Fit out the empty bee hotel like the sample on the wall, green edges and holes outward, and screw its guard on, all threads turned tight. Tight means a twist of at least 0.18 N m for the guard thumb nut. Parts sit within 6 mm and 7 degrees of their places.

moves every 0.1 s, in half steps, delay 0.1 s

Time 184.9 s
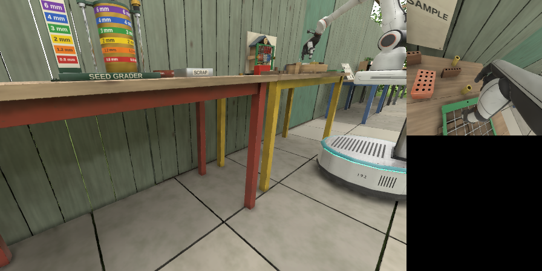C520 R758466708499600500503500600067t521506677i521627678m509562606r486557594l469556584e796374579

R458498539501536498500
R458498539501536498500
R459502537501536498500
R460504536500534500500
R460506536500532500500
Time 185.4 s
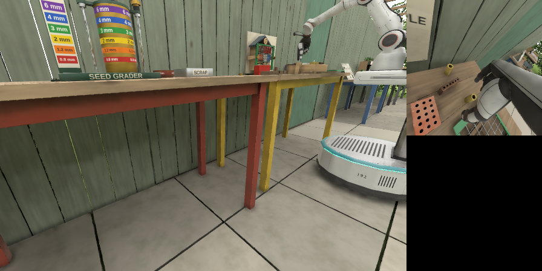C520 R748466718500600500533501594067t521506677i521627678m509562606r486557594l469556584e785382593

R463508535500532500500
R464512533500532500500
R464518533500530500500
R466526530500528500500
R474536523500522500500
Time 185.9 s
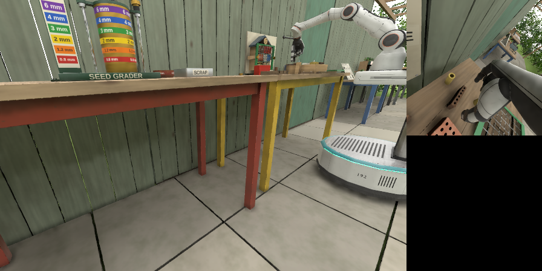C520 R737470729499600499562501578067t521506677i521627678m509562606r486557594l469556584e772400608

R482542515500514500500
R493530507
R499510502502502501500
hold
hold
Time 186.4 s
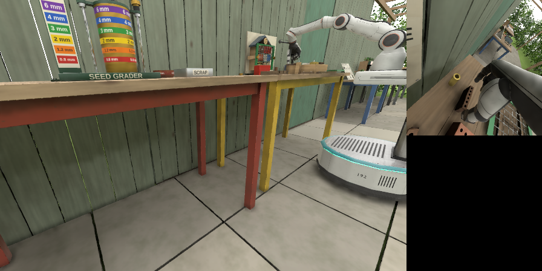C520 R733477732499600499570501571067t521506677i521627678m509562606r486557594l469556584e766413615

hold
hold
hold
R503496500
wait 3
R502516494
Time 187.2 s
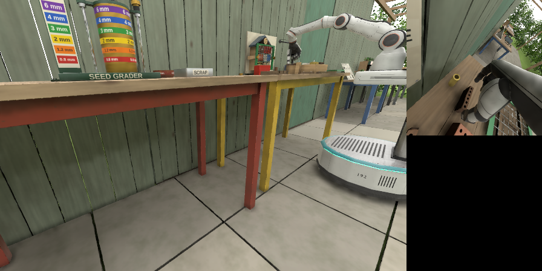C520 R733477732499600499570501572067t521506677i521627678m509562606r486557594l469556584e767413615

R503532492500500497500
R502536494
R501528496
R502516497
hold
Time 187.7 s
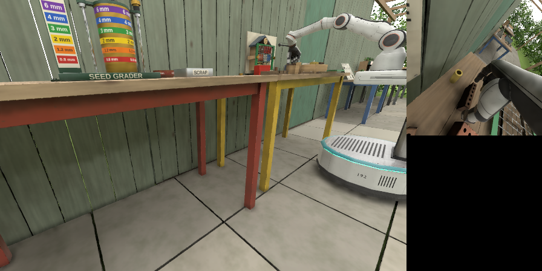C520 R734485731500600499570501572067t521506677i521627678m509562606r486557594l469556584e766413615

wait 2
Rt500502500i500497500
Rt500504500i500494500
hold
Rt500504500i500494500
Rt500504500i500494500
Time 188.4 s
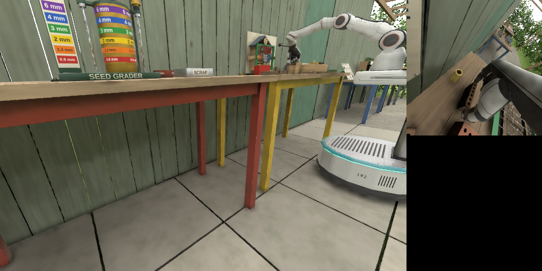C520 R734485731500600499570501572062t521509677i521622678m509562606r486557594l469556584e766412615

Rt500504500i500495500
Rt500504500i500495500
Rt501505500i501494500m500500499
Rt501517499i501483499m500500496r500501497l501500497
Rt502528498i503472497m500499495r500500496l501501496
R501492498t502531497i503470496m500500495r500500496
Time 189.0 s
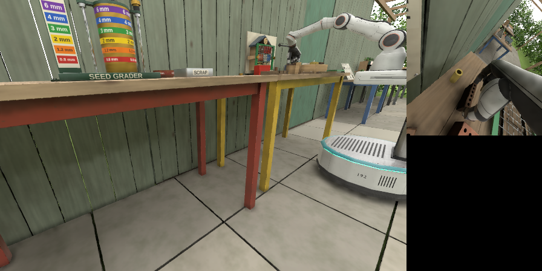C520 R734485731500600499570501572056t521512677i521617678m509562604r486557593l470556584e766412615

R501470498t502533496i503468495m501500495r500500496l501501496
R500442497m501500496r500500496
R497416490m500500496r500500496l500501497
R495404479m500500496r500501496l500501497
R485412455499502502500m500500496r499501496l500501497
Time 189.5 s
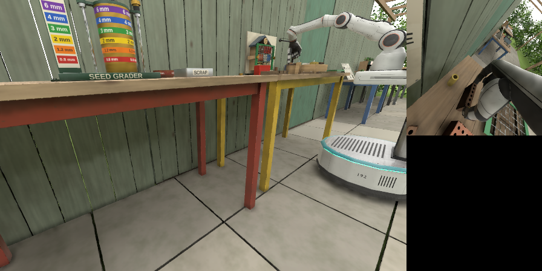C520 R733472730500600499570501572054t522513677i522616678m509561596r486557586l470558577e767411614

R474430430m500500496r499501496l500501497
R465460411498502499500
R461482399498504499500m500501497r500502497l500501498
R459496395497504500500
R461498396497504500500m500502498
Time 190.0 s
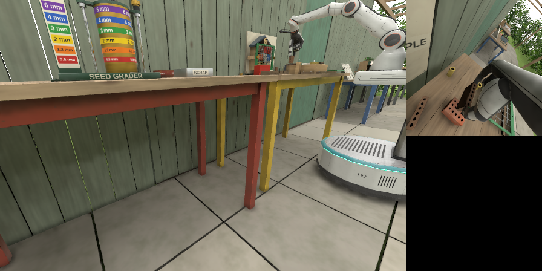C520 R725459709499600499572501570054t522513677i522616678m509562590r486559581l469559573e767396601

R461500399497504500500t501532496r499502499l500500499
R460502398494504501500
R460500398494504501500
R460500398
R461500396497504500500
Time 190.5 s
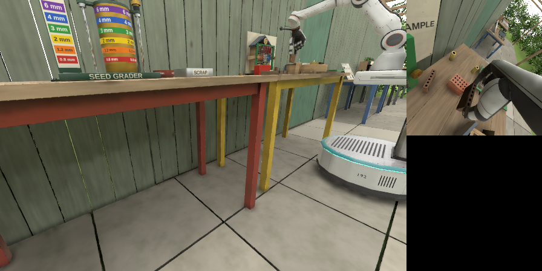C520 R714459682498600498574503567055t521513677i522616678m509564589r485561579l468559572e768386586

R461500396
R463500400496504502500
R462500402
R463502400494504501500
R463502403496504499500
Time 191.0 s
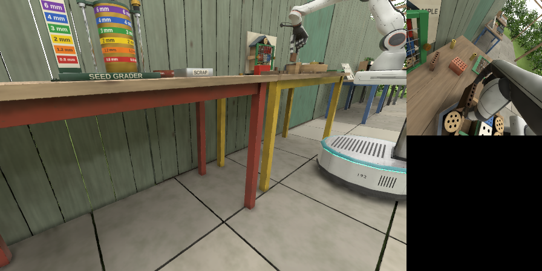C520 R703459655497600497576504565055t521513677i522616678m509564589r485561579l468559572e768380574

R463502407497504500500
R466502410
R467502411496502502500
R468504416496504502500
R474508430
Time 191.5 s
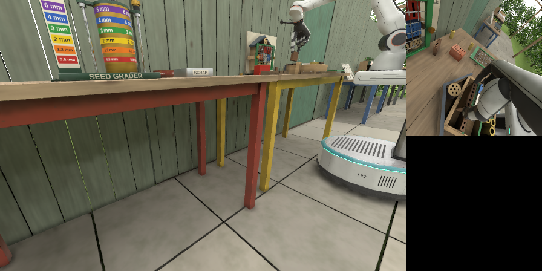C520 R693459630496600497578505562055t521513677i522616678m509564589r485561579l468559572e766379566

R480510445497502500500
R490506469
hold
hold
R503498502497500500500
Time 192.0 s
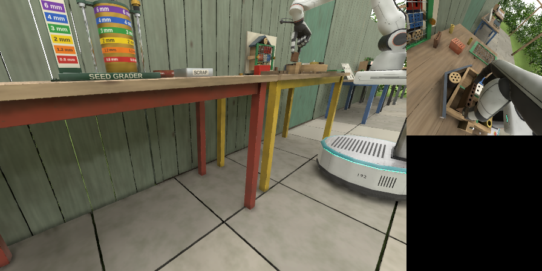C520 R689461620496600496579506561055t521513677i522616678m509564589r485561579l468559572e764379563

hold
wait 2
Rt503532496
hold
R504498501
hold
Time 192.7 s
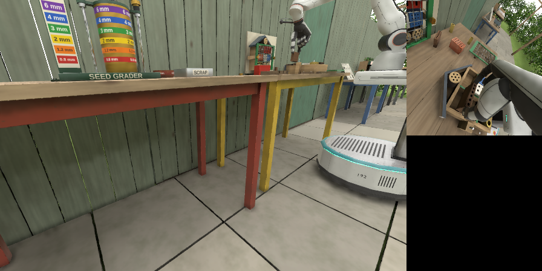C520 R689461620496600495579506561055t522513677i522616678m509564589r485561579l468559572e764379564

hold
hold
R503504502
R505512503502502501500
R504516501
R503514500
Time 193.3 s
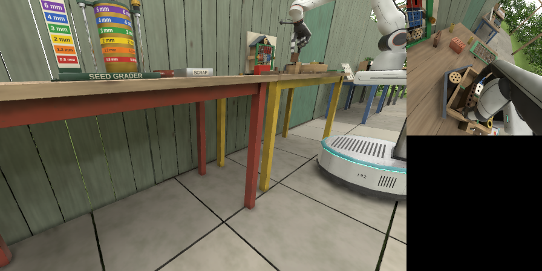C520 R689463621496600495579506560055t522513677i522616678m509564589r485561579l468559572e764379564

R503514500
R504516501
R504514501
R503512500
R504506501
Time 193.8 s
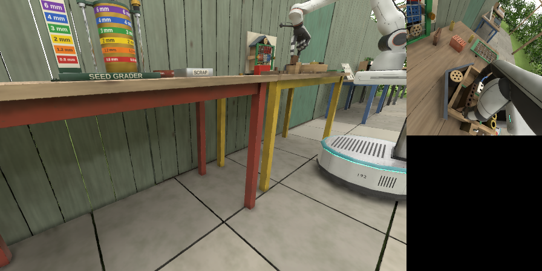C520 R689467621496600496580506560055t522513677i522616678m509564589r485561579l468559572e763380564

R506502502
R504500501501500498500
R501502498503500495500
R498504496505500493500
R499506494503500495500
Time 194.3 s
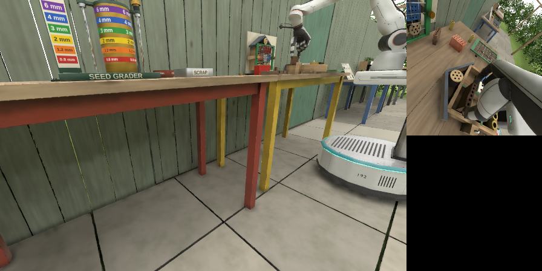C520 R690469621497600497580504560055t522513677i522616678m509564589r485561579l468559572e762380564

R501504496502500497500
hold
hold
hold
R505520496
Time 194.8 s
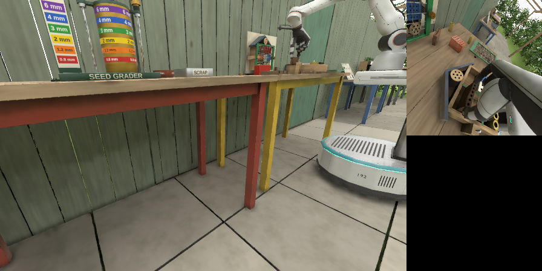C520 R689470621500600499580500560055t522513677i522616678m509564589r485561579l468559572e760381564

R506542492
R505544493
R505528496
R506512499
hold
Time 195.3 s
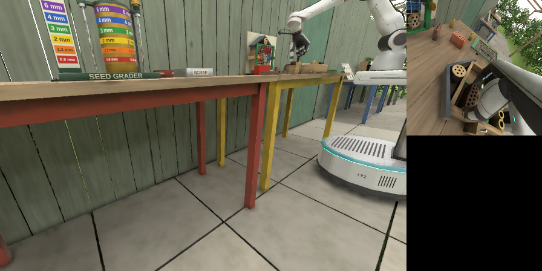C520 R690479619501600499580500560055t522513677i522616678m509564589r485561579l468559572e759382564

R503496500499500502500
hold
R503498500t501524498i502476497
Rt500508500i500492500
Rt500499500i500501500
Rt500499500i500501500
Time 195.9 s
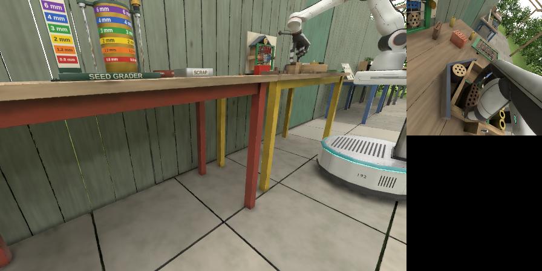C520 R690479619500600498580501560057t522512677i522617678m509564589r485561579l468559572e759382564

Rt500498500i500502500
Rt500498500i500502500
Rt500496500i500506500m500499503r500499502l500499502
Rt500498500i500505500m500499508
Rt500499500m500497510r500497508l501497507
Rt500501500m500499510r500498506l502496506
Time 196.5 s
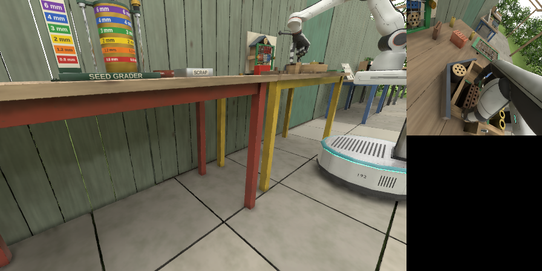C520 R690479619500600498580501560063t522508677i522623678m509563592r485560581l468559574e759382564

R503496500m500500508r501496506l502498507
R503484500r501498505l501500505
R503472500m500501503l500501504
R503470500r500500503l500500503
R503476500r499501502
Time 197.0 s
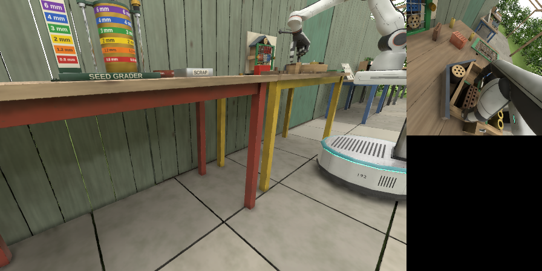C520 R690476619500600498580501560063t522509677i522624678m509562604r486556591l470556583e760382564

R503486500r499501502
R504494501
Rr500501501
hold
hold
Rt500498500i501504500m499499506
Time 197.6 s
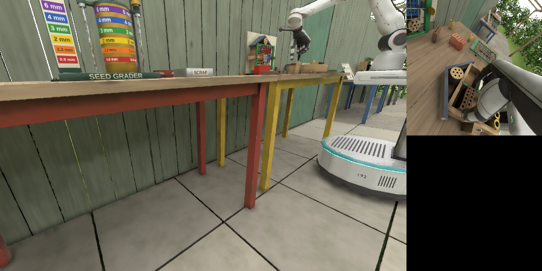C520 R690473619500600498580501560063t522509677i522624678m509562605r486557593l469556585e761381564

Rt500490501i504512501m498504529
Rt500482500i508515501m498534560
Rt500481499i508514500m500567562
Rt500486498i508513498m502579540
Rt500493498m502554512
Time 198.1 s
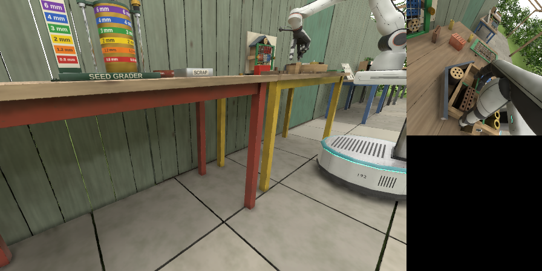C520 R690473619500600498580501560115t521489677i530642679m507609673r486557593l469556585e761381564

Rm501526501
hold
hold
hold
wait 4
R517498522500490500500t500507502i500499501m500498500
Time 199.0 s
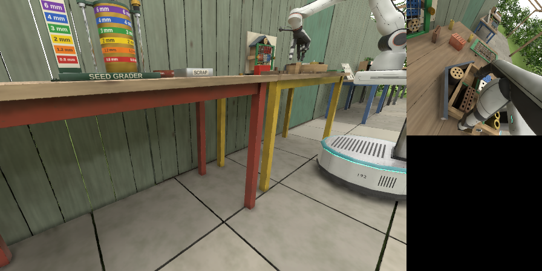C520 R690473619500600498580501560136t521485675i534648677m509649678r486557593l469556585e761381564

R535498547500480500500t500513502i500493501m500493500
R552496569502470501500t500517501i500488501m500488500
R558496580502464501500i500490500m500489500
R564496587502462501500t500509499m500489499
R564496589503462500500t500511500i500494499m500488500
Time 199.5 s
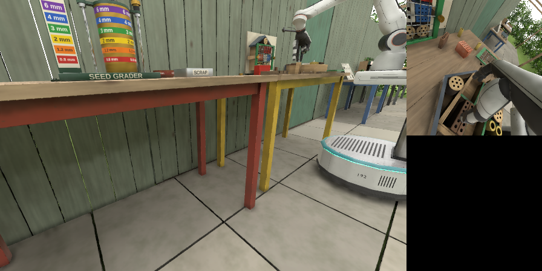C520 R699473633500600498565501576114t522501677i534635679m509638678r486557593l469556585e770376564

R566496591503462500500t500515500i500490499m500488500
R564496589503462500500t500515500i500489499m500488500
R565496588504462501500t500511500i500489500m500488500
R564496587504462501500t500509500i500487500m500488500
R564496587504462501500t500508500i500487500m500488500
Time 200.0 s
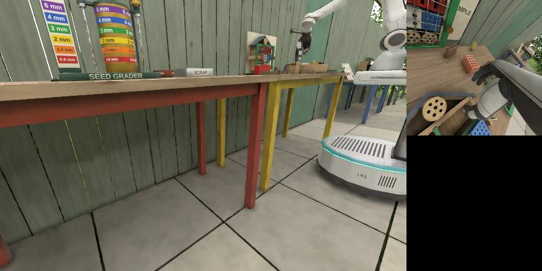C520 R714473654500600498537502593083t522519676i534624677m509621678r486557594l469556585e785372565

R565496588504462501500t500508500i500488500m500488500
R565498588502462501500t500508500i500488500m500488500
R564498587502462501500t500508500i500489500m500490500
R560498582504466501500t500501500i500496500m500495500
R559498579504468501500t500502500i500496500m500497500
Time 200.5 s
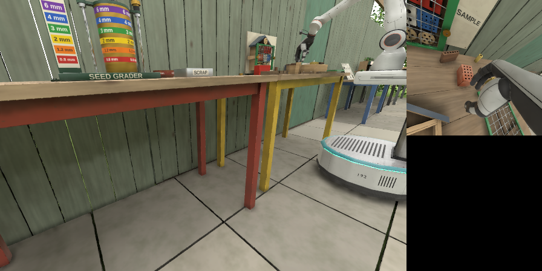C520 R732473680500600498498502600048t521532677i534602678m509601678r486557594l469556585e792371569

R554498573503468502500t500499500i500499500m500499500l501500500
R551496570503470502500t500508499i500496500m500496499r500500498l501500498
R549498566503474502500t500502500i500498500m500499500r500500501l501500500
R549500566502474501500t500507499i500497500m500497499r500500499l500500499
R547502565502472501500t500498500i500500501m500502500r500500501l500500501
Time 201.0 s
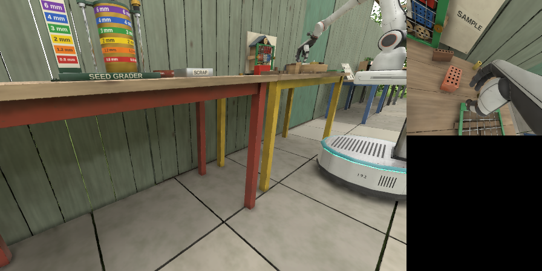C520 R746473700500600499469501595038t522537676i534597678m509596677r486557593l470556584e794374579

R550504567502470501500i500501500
R551506570502470501500t500497501i500501500m500502501
R547510562502474501500
R537514551502478501500
R522510528502486501500
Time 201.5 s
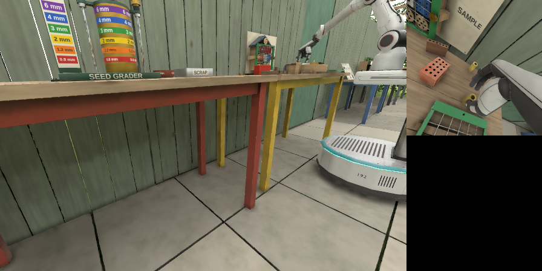C520 R758475718500600499444501583041t521535677i534598678m509598678r486557593l470556585e798382596

R509504509
R501498498502500501500
hold
hold
R498510496
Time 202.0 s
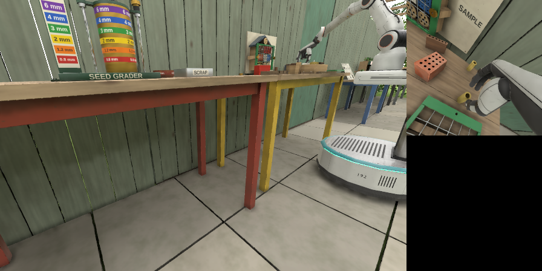C520 R761477722499600499439500579041t521535677i534598678m509598678r486557593l470556585e799385601

R498526496500502500500
R498534496
R501530496
R500518497
R501506498
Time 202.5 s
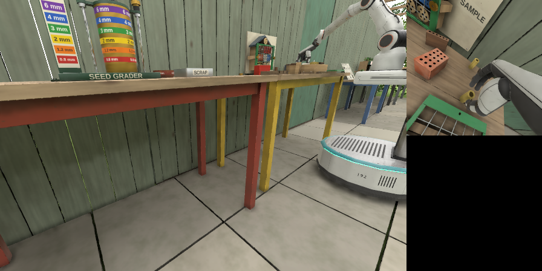C520 R761483722499600499440500580041t521535677i534598678m509598678r486557593l470556585e798386602

hold
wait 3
R500498497
R498498496
hold
hold
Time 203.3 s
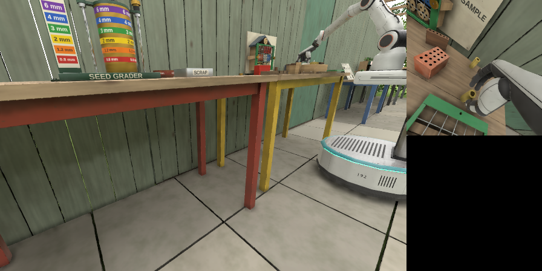C520 R761485722499600499440500580041t521535677i534598678m509598678r486557593l470556585e798386602

Rt500502500i500499500m500499500
Rt500506500i500495500m500495500
Rm500495500
Rt500505500i500495500m500495500
Rt500505500i500495500m500495500
Ri500495500m500495500
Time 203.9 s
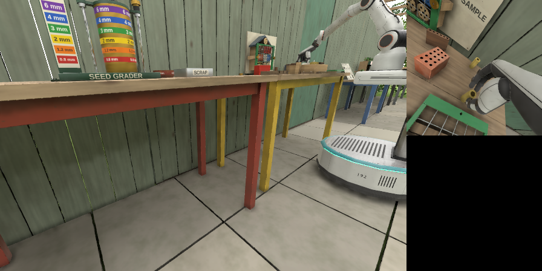C520 R761485722499600499440500580030t522541677i534593678m509593678r486557593l470556585e798386602

Rt500505500i500495500m500495500
Rt500505500i500495500m500495500
Rt499500500i500495500m500500499
R500498497t500508498i499497499m500496498l500500499
Rt502520494i498493497m500491496r500501496l501501497
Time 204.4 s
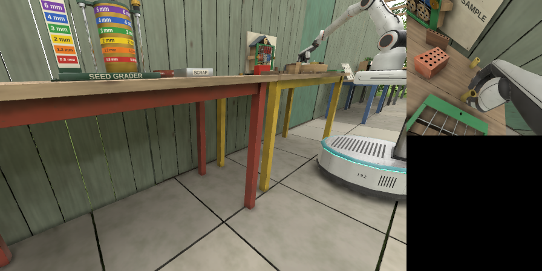C520 R761484722499600499440500580021t521544678i534586679m509588679r486557594l470556585e798386602

Rt503527491i498490496m500488496r500500496l501501496
Rt503522493i499491497m500490496r500500496l501501496
R501478496i498490497m499489496r500500496l501501496
R499452492499498502500r500500496
R490428473502492501500t502523492i498489496m499488495r500501496l500501497
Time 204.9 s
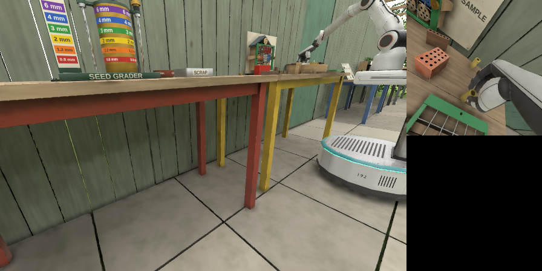C520 R760484721499600499440500580018t522547676i534586678m509587678r486557588l470557580e798386602

R480422452500484500500t502524492i498488496m500488495r500501496l500501497
R469430429500476500500t503526491i498487496m500487495r500501496l500501497
R462444415500470500500t503528490i498486495m500486494r499501496l500501497
R457462406498468499500l500501497
R456472400497466500500i497486495r499502498
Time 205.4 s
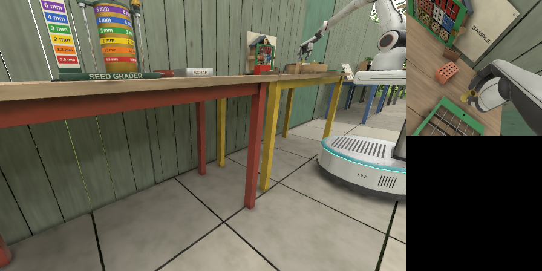C520 R754466708499600501427498568017t522548676i534586678m509587678r486558582l469559575e799378589

R457482398497466500500r500502498
R457488398497464500500
R454492399496464499500
R454496399496464499500
R455498397497464500500
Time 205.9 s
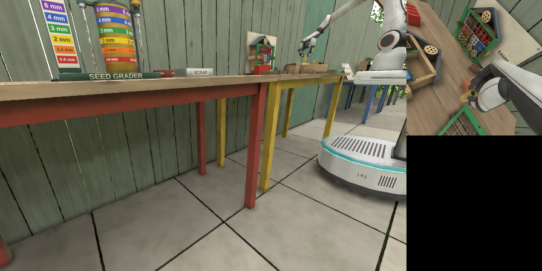C520 R742461681499600501409499542017t522547676i534586678m509587678r486560580l469559572e799372574

R457500398497466500500
R455500397497466500500
R453500396497464500500
R456500400497464500500
R456500400496464502500
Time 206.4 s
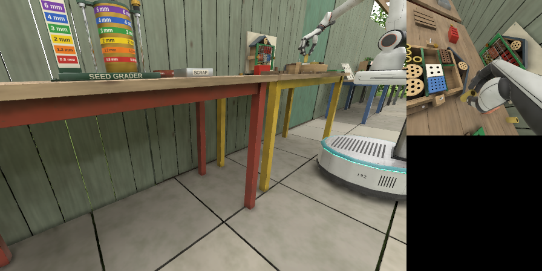C520 R730461654500600501401499511017t522547676i534586678m509587678r486560580l469559572e800369562

R455500397494464501500
R456500400497466500500
R455500397497464500500
R455500397497464500500
R455500397497464500500
